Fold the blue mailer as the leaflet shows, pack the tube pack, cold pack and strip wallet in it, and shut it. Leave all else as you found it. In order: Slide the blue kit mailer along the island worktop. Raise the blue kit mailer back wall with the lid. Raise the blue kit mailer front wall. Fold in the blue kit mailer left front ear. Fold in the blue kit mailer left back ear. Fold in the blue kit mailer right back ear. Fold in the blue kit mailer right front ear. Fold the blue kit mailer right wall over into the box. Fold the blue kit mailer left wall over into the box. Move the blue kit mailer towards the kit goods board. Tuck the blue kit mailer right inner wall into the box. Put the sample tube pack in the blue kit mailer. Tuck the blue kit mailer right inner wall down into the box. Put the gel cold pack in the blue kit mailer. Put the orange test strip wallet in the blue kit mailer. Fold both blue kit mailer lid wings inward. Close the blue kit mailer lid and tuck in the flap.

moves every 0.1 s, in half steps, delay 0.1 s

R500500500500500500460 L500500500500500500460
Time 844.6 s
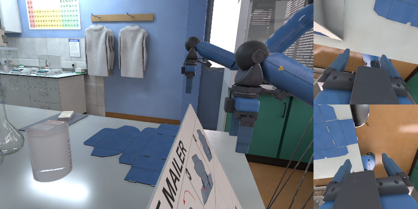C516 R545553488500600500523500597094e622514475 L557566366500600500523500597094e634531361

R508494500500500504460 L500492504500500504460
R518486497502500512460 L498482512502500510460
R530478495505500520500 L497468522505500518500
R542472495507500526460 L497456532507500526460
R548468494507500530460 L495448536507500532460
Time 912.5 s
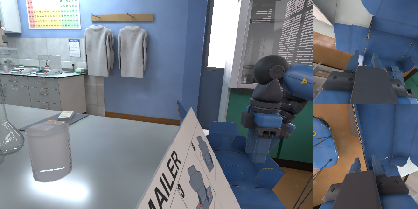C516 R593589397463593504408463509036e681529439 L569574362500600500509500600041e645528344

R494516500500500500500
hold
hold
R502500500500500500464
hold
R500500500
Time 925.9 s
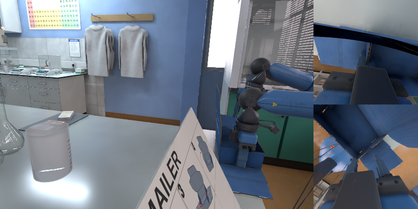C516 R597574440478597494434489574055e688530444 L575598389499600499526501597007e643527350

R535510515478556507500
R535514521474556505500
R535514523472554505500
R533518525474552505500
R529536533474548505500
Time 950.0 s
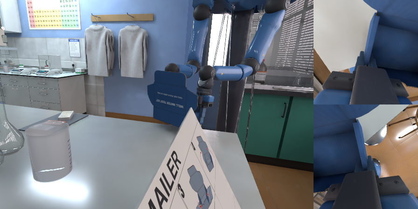C516 R514585494488598488427500569013e562526570 L553585459489599487427501569013e628520507

B502441549
B502442548
B502443547
B502445546
B502446544
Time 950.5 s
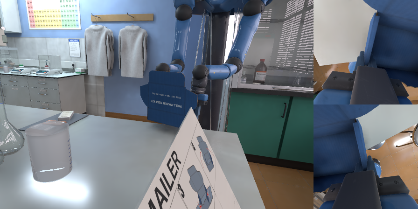C516 R503585490491598485415500552013e531526575 L548585463492599485415501552013e609520528

B501448542
B501450541
B501452540
B501453539
B501456537
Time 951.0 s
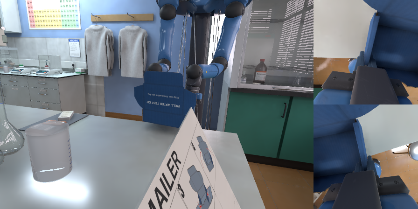C516 R495585486493598484408500539013e513526574 L543585466494598484408501540013e597520538

B501458534
B501460532
B501462531
R504498500 B501465529
B500468527
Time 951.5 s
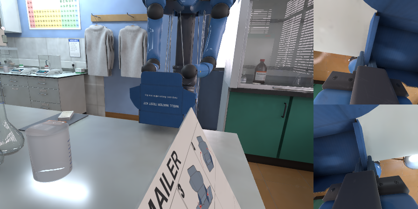C516 R488585481495598483403500526013e492526570 L538585468496599483403501526013e580520547

B500471525
B500473523
B500475520
B500478518
B500480516
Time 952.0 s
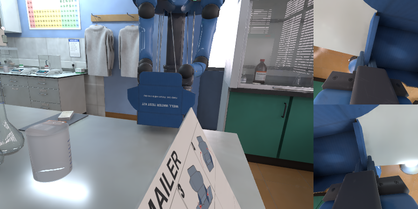C516 R484585478497598483402500518013e483526568 L536585469498599483402501518013e572520551

B500483514
B500486511
B500490508
B500492506
B500495504
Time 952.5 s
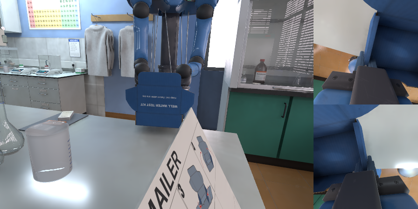C516 R482585476498598483401500513013e476526565 L534585469499599483401501513013e566520553

hold
hold
R502498500500500500500 L502500500500500500500
B505496501
R500498500 B512489502
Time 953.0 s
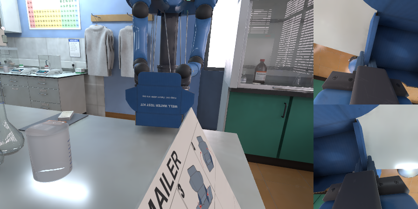C516 R482585475498599483401500513013e475526564 L534585469499599483401501513013e565520552

B519482504
B521481504
B518484503
B510490501
hold
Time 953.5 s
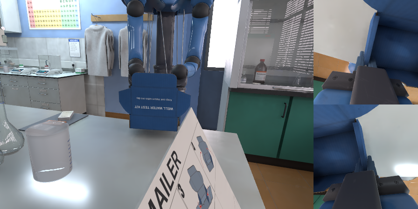C516 R475586465498599483401500511013e468526555 L527585460499599483401501512013e558520544

L508492512
L506492510
hold
hold
hold
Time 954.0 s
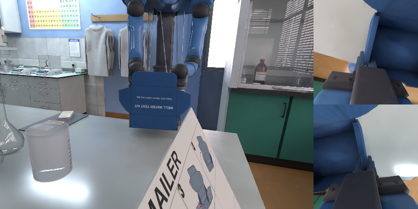C516 R476585466498598482401500511013e467526555 L528584461498598482401500511013e558520544

hold
hold
hold
R502500504 L502500504
R500514500 L500514500
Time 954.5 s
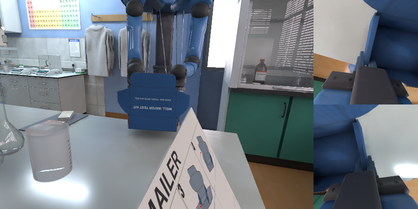C516 R475585465498598483401500511013e467526555 L527585460499599483401501511013e557520544

R498530498 L498530498
R498538498 L498538498
R500536500 L500536500
R502524502 L502524500
R502512502 L502512502
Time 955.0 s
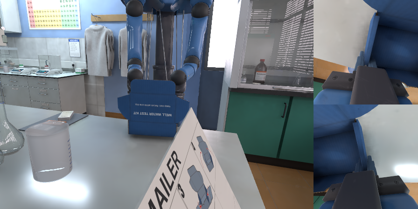C516 R474593465498599483401500511013e467526554 L527593460499599483401501511013e557520543

R500506502 L500506502
R498504500 L498504500
hold
R500502500 L500500500
hold
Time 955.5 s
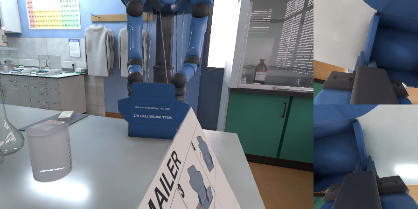C516 R475595465498598483401500511013e467526554 L527595460499599483401501512013e557520542

hold
R500500502500500500521 L500500500500500500521
L500500500
R500500500
hold
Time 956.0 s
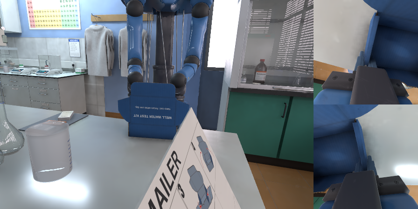C516 R475595465498598483401500511018e467526554 L527595460498598483401500512013e557520542

hold
hold
R500496500 L500496500
R500482500 L500484500
R498464500 L500464502
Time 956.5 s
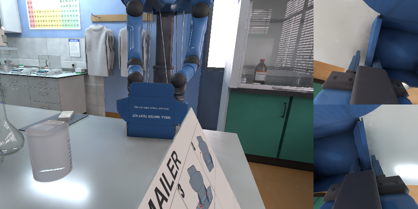C516 R475595465498598483401500511034e467526554 L527594460499598483401501511034e557520543

R498432498500502500500 L498434502500502500500
R488410502502502500540 L500412502500506500500
R451430516504496500540 L508410506496520496500
R409466529504492500540 L518416507490538494500
R385488536506490502540 L526422507488550490500
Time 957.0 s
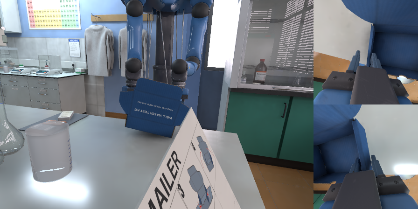C516 R469578467499599484400501509039e465527557 L526574460496598480403501523039e559522547

R367494539506488502523 L544434508485554484500
R353500543506490504500 L562438504483556481500
R508502498500500500500 L504504498502498498490
hold
L518500497
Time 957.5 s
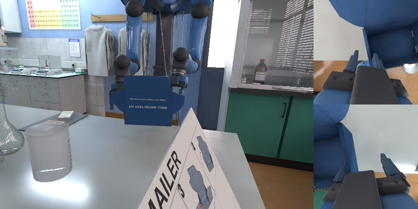C516 R460576471499599486400500505080e464527559 L523564462488596476409499542036e559523549

hold
hold
hold
hold
hold
